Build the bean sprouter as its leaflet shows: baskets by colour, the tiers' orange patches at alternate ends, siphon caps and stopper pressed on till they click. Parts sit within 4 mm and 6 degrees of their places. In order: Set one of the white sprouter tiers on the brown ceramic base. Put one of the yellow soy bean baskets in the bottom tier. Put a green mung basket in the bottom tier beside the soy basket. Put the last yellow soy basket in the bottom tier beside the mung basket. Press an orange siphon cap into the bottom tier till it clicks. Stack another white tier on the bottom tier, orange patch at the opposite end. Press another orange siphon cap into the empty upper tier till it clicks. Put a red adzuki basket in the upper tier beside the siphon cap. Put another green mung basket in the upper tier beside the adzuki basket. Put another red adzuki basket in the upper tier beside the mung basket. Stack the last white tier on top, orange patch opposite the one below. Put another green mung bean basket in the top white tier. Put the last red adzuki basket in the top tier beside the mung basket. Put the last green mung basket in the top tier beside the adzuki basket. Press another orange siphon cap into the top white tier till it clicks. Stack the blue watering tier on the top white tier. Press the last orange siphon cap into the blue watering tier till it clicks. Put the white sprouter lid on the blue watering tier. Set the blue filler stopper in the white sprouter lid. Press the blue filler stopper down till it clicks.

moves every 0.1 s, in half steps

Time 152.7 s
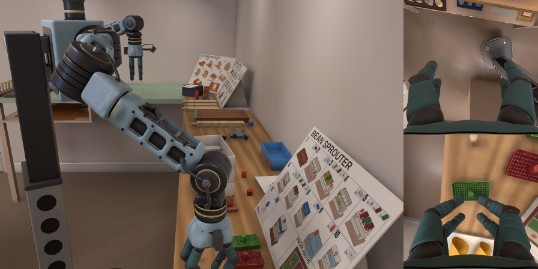C518 R508620387500600500595500531022t519481631i519519631m481519631r481481631e447524409 L429559629500600500517500401112t519566631i519434631m481434631r481566631e358527644

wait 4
R499500502
hold
hold
hold
R499498502
hold
hold
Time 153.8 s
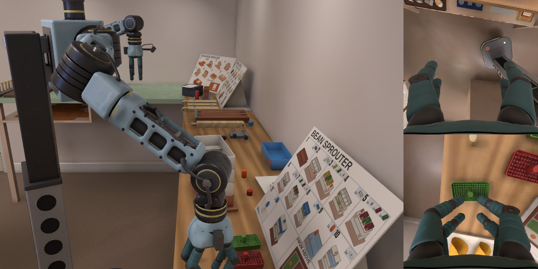C518 R508620388500600500595500531022t519481631i519519631m481519631r481481631e447524409 L429559629500600500517500401112t519566631i519434631m481434631r481566631e358527644

hold
R497512501
R497526501
R498536503
R497534501t500504500i500495500m500496500r500504500
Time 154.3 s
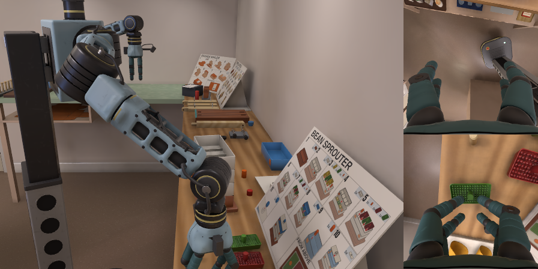C518 R508624388500600500595500531022t519481631i519519631m481519631r481481631e449525409 L429559629500600500517500401112t519566631i519434631m481434631r481566631e358527644

R499522502
R497510501t500504500i500495500m500496500r500504500
Rt500504500i500495500m500496500r500504500
Rt500504500i500495500m500496500r500504500
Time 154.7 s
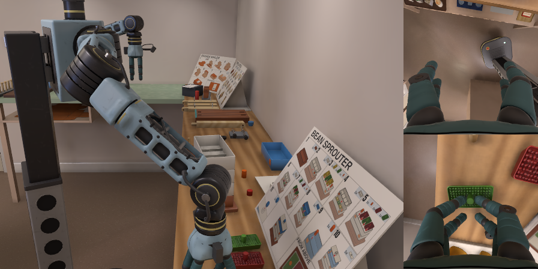C518 R508627388500600500595500531012t519486631i519514631m481515631r481485631e451526410 L429559629500600500517500401112t519566631i519434631m481434631r481566631e358527644

Rt500504500i500495500m500496500r500504500
Rt500499500i500500499m500496500r500504500
Ri500500499m500496500r500504500
Rm500496500r500504500
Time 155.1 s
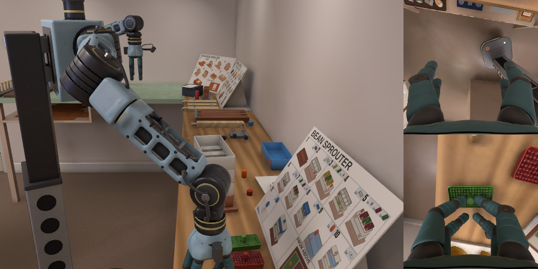C518 R508627388500600500595500531011t519486631i519513631m481510631r481489631e451526410 L429559629500600500517500401112t519566631i519434631m481434631r481566631e358527644

Rm500496500r500504500
Rm500495500r500504500
Rr500504500
Rt500503499i500495498m500496498r500504498
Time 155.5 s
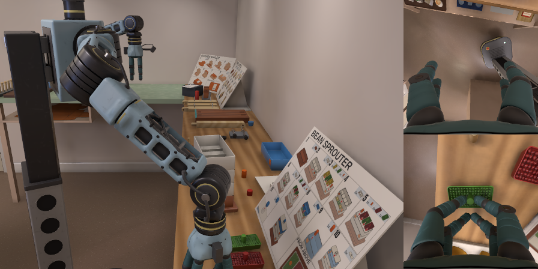C518 R508627388500600500595500531010t519486631i519513631m481506631r481493631e451526410 L429559629500600500517500401112t519566631i519434631m481434631r481566631e358527644

Rt500507498i500490497m500491496r500509496
R497494501t500508498i500489496m500490495r500510495
R497470501501502498500
R497440501i500490496e461486493
R497408501t500506497e451480491
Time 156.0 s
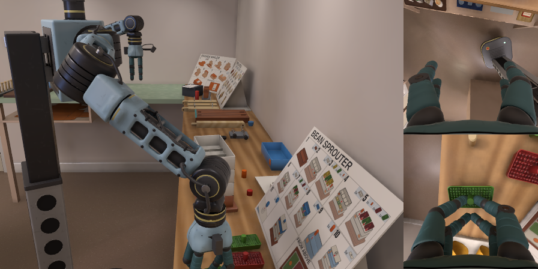C518 R508621388500600500595500531008t519488631i519512631m481506631r481494631e448524409 L429559629500600501517500401112t519566631i519434631m481434631r481566631e358527644

R497388501500502500500 Le500500500
R497376501500504500500
R499374502e456472497
R499376509500504500500
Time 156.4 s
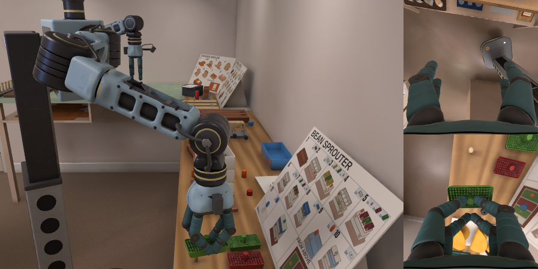C518 R508599388501600500596499529008t519488630i519512631m481506631r481494631e439519408 L429559629500600500517500401112t519566631i519434631m481434631r481566631e358527644

R500382524
R499398558501504503500
R502416593
R502442625502504501500
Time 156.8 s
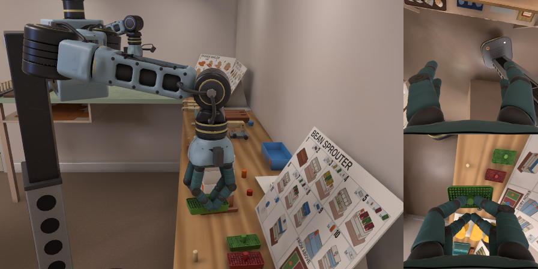C518 R508582399500600499596500527008t519488630i519512631m481506631r481494631e433514408 L429559628500600501517501401112t519566631i519434631m481434631r481566631e358527644

R503462645e494494501
R502474656502504501500e510500500
R503478659502504501500
R503480659
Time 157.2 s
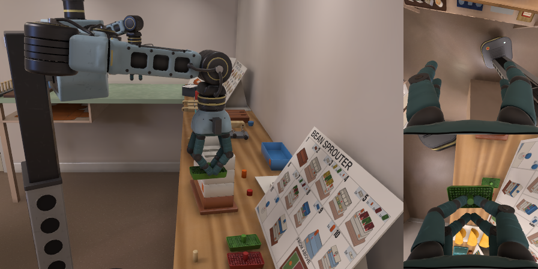C518 R509577426501600498597500525008t519488630i519512631m481506631r481494631e434513408 L429559629500600501517500401112t519566631i519434631m481434631r481566631e358527644

R503480659503504499500
R502480661e573510504
R502480661504504501500e591518509
R503480662504504501500
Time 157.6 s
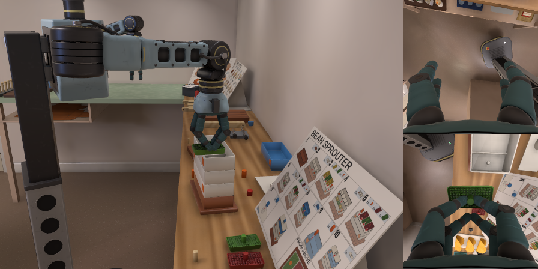C518 R509573455500600499597500523008t519488630i519512631m481506631r481494631e446514409 L429559629500600501517500401112t519566631i519434631m481434631r481566631e358527644

R503480659
R503480659502504501500
R501482658
R501486648503504499500
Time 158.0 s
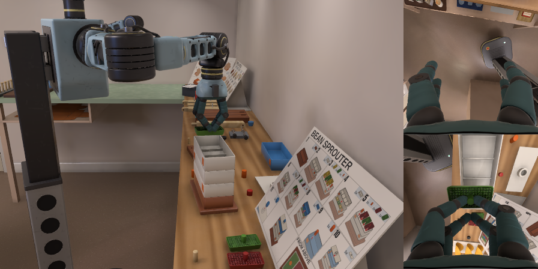C518 R510570482500600499598500521008t519488630i519512631m481506631r481494631e468517415 L429559629500600501517501401112t519566631i519434631m481434631r481566631e357526644

R500496631
R498514605503502499500
R498532581503502499500
R497548554
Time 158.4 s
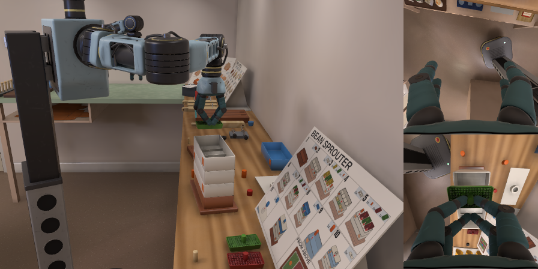C518 R510573500500600499598500519008t519488630i519512631m481506631r481494631e484520427 L429560629500600500517500401112t519566631i519434631m481434631r481566631e357526644

R497556529503502499500
R497542512
hold
hold
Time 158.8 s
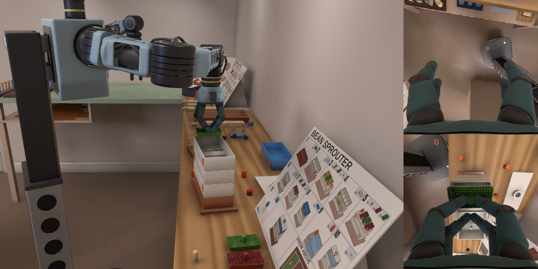C518 R510580503500600500598500518008t519488630i519512631m481506631r481494631e487522430 L429559629500600500517500401112t519566631i519434631m481434631r481566631e357526644

hold
hold
hold
hold
R498500499
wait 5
R499498497
hold
hold
hold
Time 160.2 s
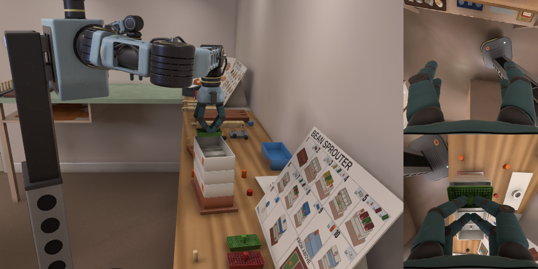C518 R510580503500600500598500518008t519488630i519512631m481506631r481494631e487522430 L429559629500600500517500401112t519566631i519434631m481434631r481566631e357526644

R498522499
R498544499
R497554498499500502500
R498548499t500505499i500489496
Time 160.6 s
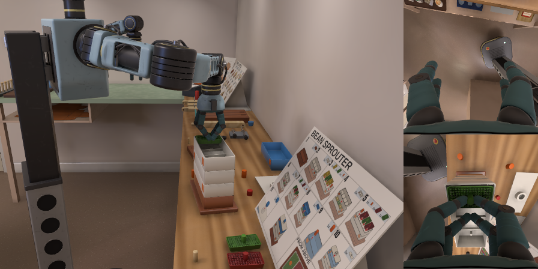C518 R510587503500600500598500518008t519488630i519512631m481506631r481494631e487523430 L429559629500600500517500401112t519566631i519434631m481434631r481566631e357526644

R497538498
R498528499
R497516498
hold
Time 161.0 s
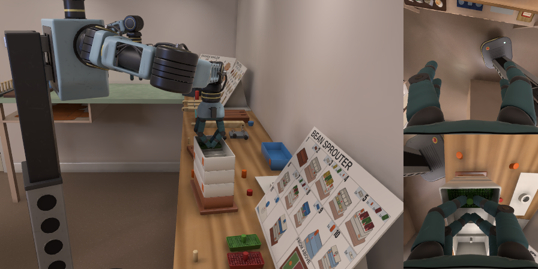C518 R510592503500600500598501518008t519487631i519511631m481506631r481494631e488525431 L429559629500600500517500401112t519566631i519434631m481434631r481566631e357526644

hold
R498500499
hold
Rt500505498i500492497m500493497r500507497
Rt500502499i500497499m500498499r500502499
R498498499t500499500i500501500m500501500r500499500
Rt500497500i500503500m500503500r500497500
Rt500495500i500505500m500505500r500495500
Rt500492500i500509500m500511500r500489500
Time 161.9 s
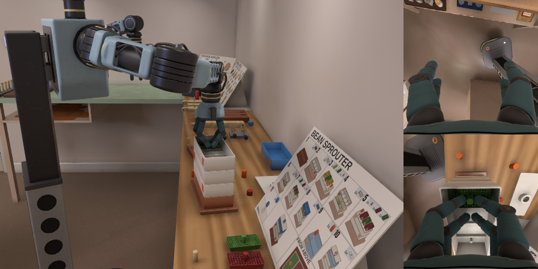C518 R510592503500600500598500518013t519484631i519514631m481508631r481491631e487525431 L429560629500600500517500401112t519566631i519434631m481434631r481566631e357526644

R498494499t500496500i500506500
R498472499t500499500i500503500m500508500
R498446496
R501422484501502498500
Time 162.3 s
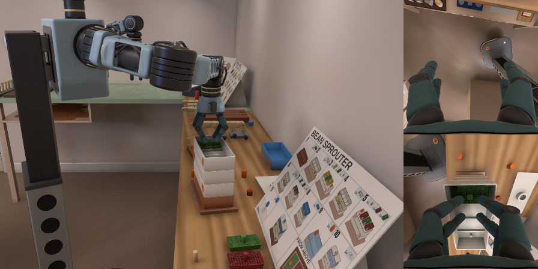C518 R510586503500600500598500518022t519481631i519519631m481518631r481482631e487524430 L429559629500600500517500401112t519566631i519434631m481434631r481566631e357526644

R505416465
R511438427500502500500
R519468394499502502500
R524496369e415480437
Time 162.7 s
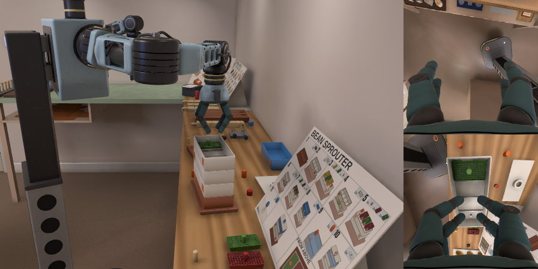C518 R513576489500600500599500517022t519481631i519519631m481519631r481481631e479519423 L429560629500600500517500401112t519566631i519434631m481434631r481566631e357526644

R527508358497504501500e413484443
R526514356498504499500e412488452
R528514357
R526516356
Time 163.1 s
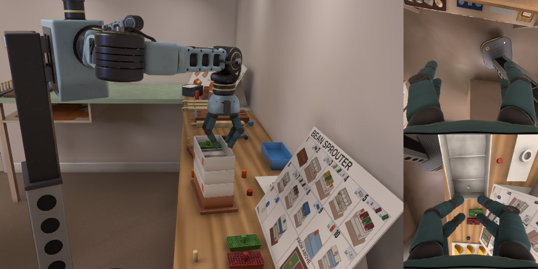C518 R518579464500600501599500515022t519481631i519519631m481519631r481481631e463517413 L429559629500600500517500401112t519566631i519434631m481434631r481566631e357527644

R526516356498502499500
R526516356498504499500
R526516356
R526516356
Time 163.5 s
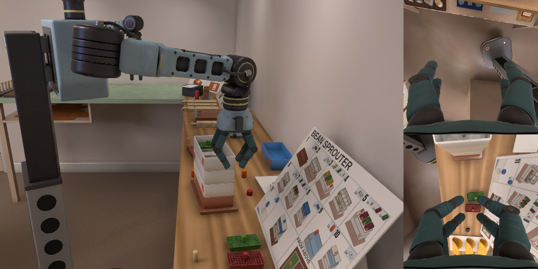C518 R524582439500600501599500514022t519481631i519519631m481519631r481481631e454514410 L429559629500600500517500401112t519566631i519434631m481434631r481566631e357527644

R528518357497502501500e489500498
R527534361e504508501
R525554372498504499500e519514504
R519584397
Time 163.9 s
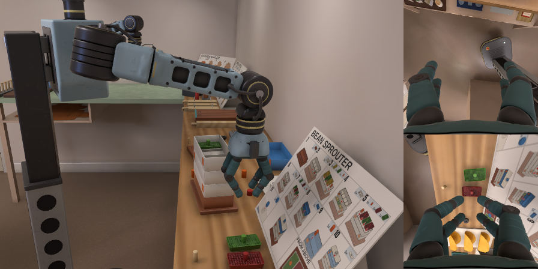C518 R529589415500600501599500512022t519481631i519519631m481519631r481481631e454515410 L429559629500600500517500401112t519566631i519434631m481434631r481566631e358527644

R512610426
R507628458497502498500
R502632482
R499614494497502498500
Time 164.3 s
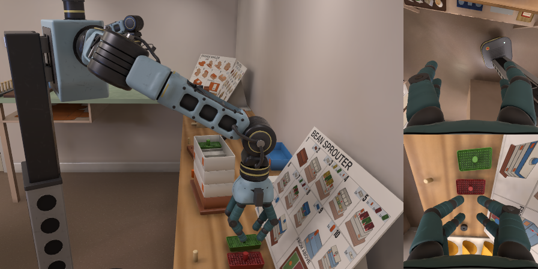C518 R530611407500600501599500511022t519481631i519519631m481519631r481481631e463518413 L429559629500600500517500401112t519566631i519434631m481434631r481566631e358527644

R498588499
R497552501
hold
hold
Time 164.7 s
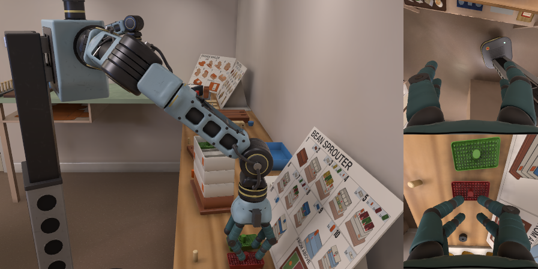C518 R530620407500600500599500510022t519481631i519519631m481519631r481481631e468521416 L429559629500600500517500401112t519566631i519434631m481434631r481566631e358527644

hold
hold
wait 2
R499498502
R498498503
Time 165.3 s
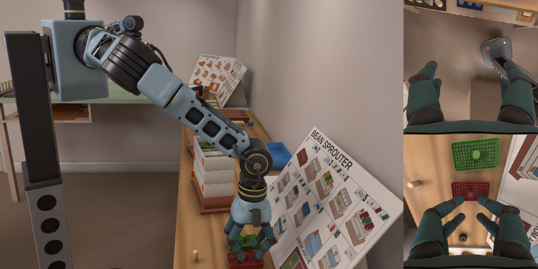C518 R530620407500600500599500510022t519481631i519519631m481519631r481481631e468521416 L429559629500600500517500401112t519566631i519434631m481434631r481566631e358527644

hold
hold
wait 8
R498512499500502500500
R497524501
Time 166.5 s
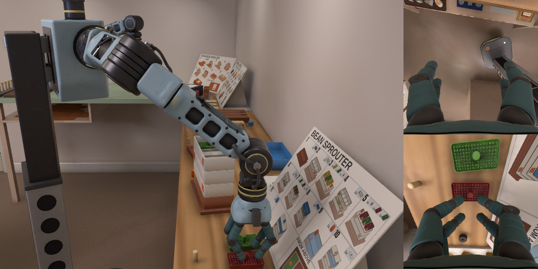C518 R530621407500600500599500510022t519481631i519519631m481519631r481481631e469521416 L429559629500600500517500401112t519566631i519434631m481434631r481566631e358527644

R496534499500502500500
R496532499500502500500t500505500i500495500m500495500r500505500
R497522501
Rt500505500
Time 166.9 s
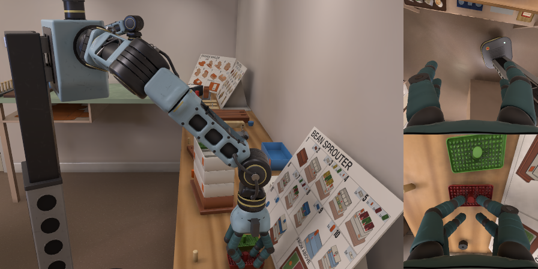C518 R530627407500600500600500509016t519484631i519516631m481516631r481484631e472523418 L429559629500600500517500401112t519566631i519434631m481434631r481566631e358527644

Rt500505500i500495500m500495500r500505500
Rt500505500i500495500m500495500r500505500
Rt500505500i500495500m500495500
Rt500500499i500500499m500495500r500505500
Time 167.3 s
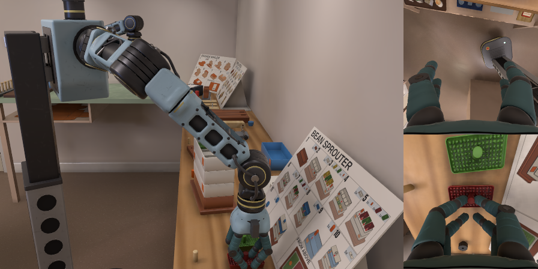C518 R530627407500600500600500509009t519488632i519513632m481511631r481489631e472523418 L429559629500600500517500401112t519566631i519434631m481434631r481566631e358527644

Rt500499499i500500499m500495500r500505500
Rm500495500
Rt500501500i500498500m500499500r500501500
Rt500505499i500493498m500496498r500504498
Rt500508497i500488496m500491495r500509495
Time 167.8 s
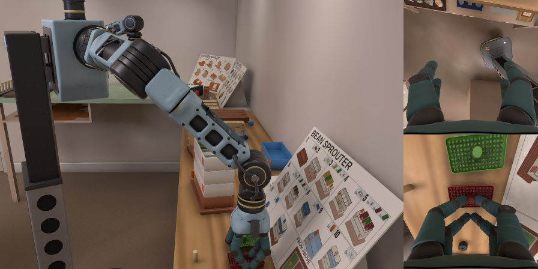C518 R530627407500600500600500509010t519488631i519513631m481507631r481493631e472523418 L429559629500600500517500401112t519566631i519434631m481434631r481566631e358527644

R497494501
R498472499t500508497i500488495m500491495r500509495
R497444501m500491496r500509496
R497416501
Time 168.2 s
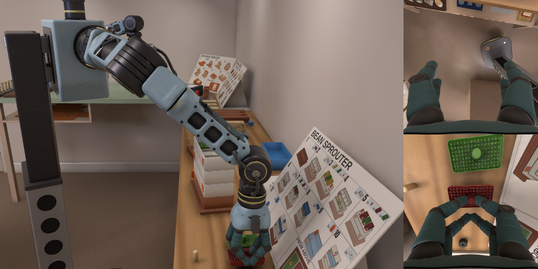C518 R530623407500600500600500509008t519489631i519513631m481506630r481494630e469521416 L429559629500600500517500401112t519566631i519434631m481434631r481566631e358527644

R497396501
R497386501e448482477
R499384502
R499384502
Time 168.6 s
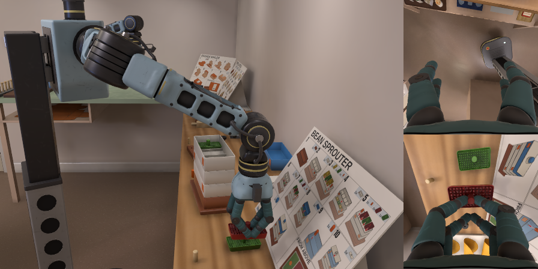C518 R530604407501600500600499509007t519489631i519513631m481506630r481494630e460517412 L429559629500600500517500401112t519566631i519434631m481434631r481566631e358527644

R498384499
R498384499
R497386505
R493396524
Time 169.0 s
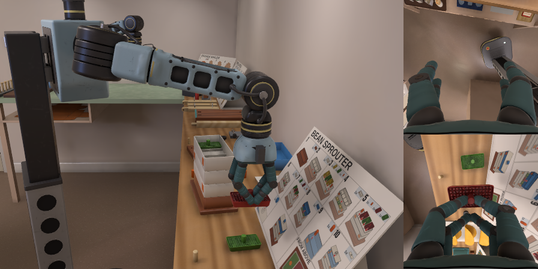C518 R530584407501600500600499509007t519489631i519513631m481506630r481494630e454515410 L429559629500600500517500401112t519566631i519434631m481434631r481566631e358527644

R487414551
R481448589502498501500e483502496
R475480618502496501500
R471498638
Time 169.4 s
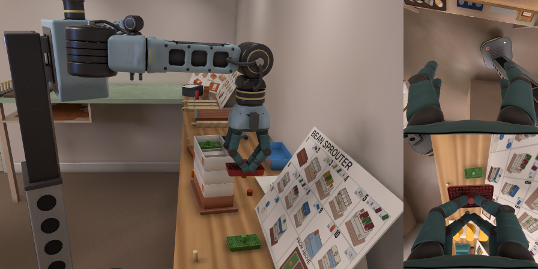C518 R527573420501600500600499510007t519489631i519513631m481506630r481494630e451514410 L429559629500600500517500401112t519566631i519434631m481434631r481566631e358527644

R468506646502496501500
R467506647502494501500
R467508647
R467508647502494501500
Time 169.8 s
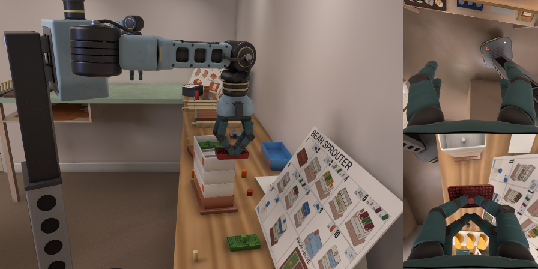C518 R522574446501600499599499513007t519489631i519513631m481506630r481494630e454514410 L429559629500600500517500401112t519566631i519434631m481434631r481566631e358527644

R467508647
R467508647503494502500
R468506646
R470506637504496501500
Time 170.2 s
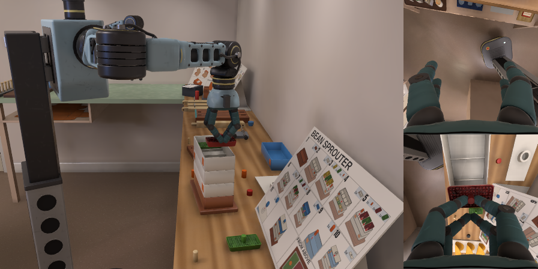C518 R517575471500600499599500515007t519489631i519513631m481506630r481494630e466516415 L429559629500600501517500401112t519566631i519434631m481434631r481566631e358527644

R473508622503496499500
R477518593502496501500
R484526562
R490524532
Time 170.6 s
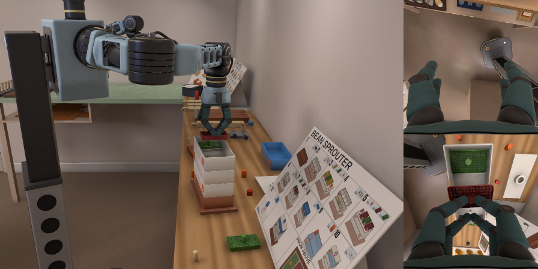C518 R513578489500600499598500517007t519489631i519513631m481506630r481494630e478520422 L429560629500600500517500401112t519566631i519434631m481434631r481566631e357527644

hold
hold
hold
hold
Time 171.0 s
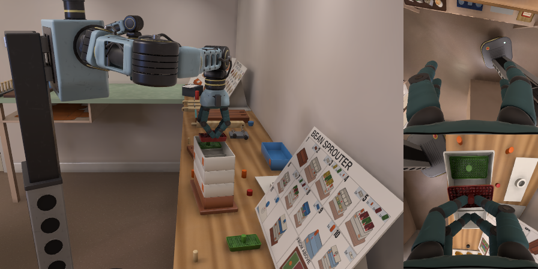C518 R512580491500600500598500518007t519489631i519513631m481506630r481494630e479520422 L429559629500600500517500401112t519566631i519434631m481434631r481566631e357527644

hold
hold
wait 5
R497500498501502498500
R494506498501504498500
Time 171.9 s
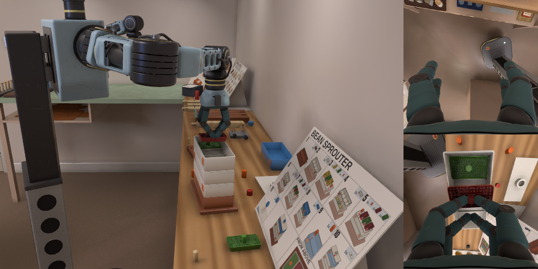C518 R512580491500600500599500517007t519489631i519513631m481506630r481494630e479520422 L429559629500600500517500401112t519566631i519434631m481434631r481566631e357527644

R492526497
R494544498
R496550499
R497544501
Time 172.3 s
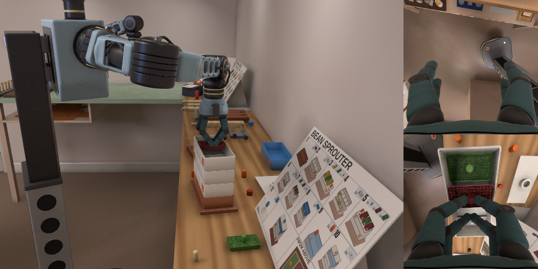C518 R512587491500600500599500516007t519489631i519513631m481506630r481494630e479521422 L429559629500600500517500401112t519566631i519434631m481434631r481566631e357527644

R498536499
R498528499
R498518499
hold
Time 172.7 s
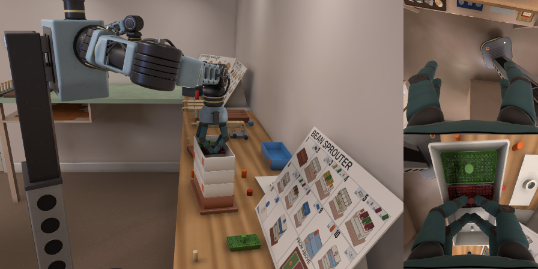C518 R512592491500600500599500516007t519489631i519513631m481506630r481494630e479522423 L429559629500600500517500401112t519566631i519434631m481434631r481566631e357527644

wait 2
R498498499t500503499i500494498m500496498r500504498
Rt500499500i500499500m500501500r500501500
Rt500498500i500502500m500502500r500498500
R498498499t500496500i500504500m500504500r500496500
Rt500493500i500508500m500510500r500489500
R498494499t500493500m500510501
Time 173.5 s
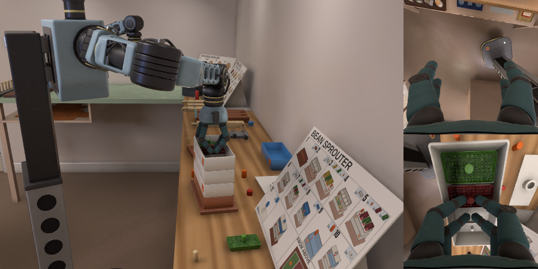C518 R512592491500600500599500516016t519484631i519516631m481510630r481490630e479522423 L429559629500600500517500401112t519566631i519434631m481434631r481566631e357527644

R498474499t500496500i500503500r500492501
R499448497t500499500m500505500r500495501
R501424484
R506416466
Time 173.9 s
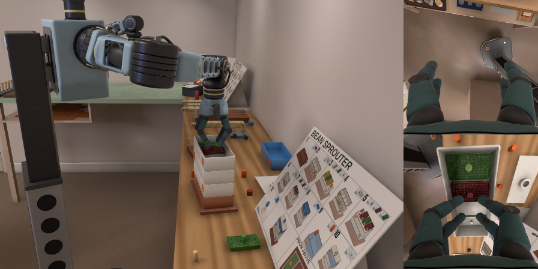C518 R512584490501600500599499516023t519480631i519520631m481518631r481482631e478520422 L429560629500600500517500401112t519566631i519434631m481434631r481566631e357527644

R517438429m500501500r500499500
R527472397e440484464
R534502373e432488465 Le500502500
R536516365499498502500e435494468
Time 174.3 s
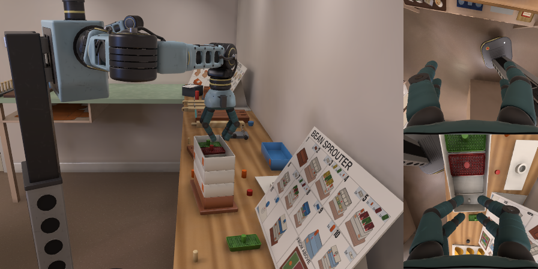C518 R517577475501600501599499516023t519481631i519520631m481519631r481481631e468517415 L429560629500600500517500401112t519566631i519434631m481434631r481566631e358527644

R536520362e444492476
R536522362e455492484
R535524359
R536528362
